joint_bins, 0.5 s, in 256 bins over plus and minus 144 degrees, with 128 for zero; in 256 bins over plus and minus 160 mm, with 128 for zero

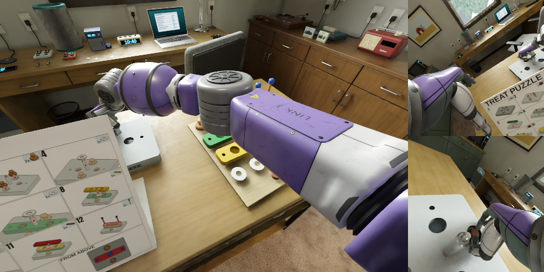R joints 111 4 -90 46 74 -46 15, 699 51 32, 0 0 -100, 85 52 0, 8, tips 17 30 107, 18 62 108, 6 45 62, -10 43 56. L joints 143 82 -70 105 89 -95 23, 453 398 348, 0 0 -100, -100 0 0, 96, tips 15 12 123, 21 -106 124, 4 -106 125, -13 -107 122. Torso joints 361. Base. Head -27 45. Camera 178 -37 442, 62 -32 -71, -46 -89 0

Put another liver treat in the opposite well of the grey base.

128 128 128 128 128 128 128 31 128 123 130 128 134 130 128 128 128 128 128 128 128 128 128 128 128 128 128 255 128 128 128 128 128 128 128 128 128 128 128 128 128 128 128 128 128 128
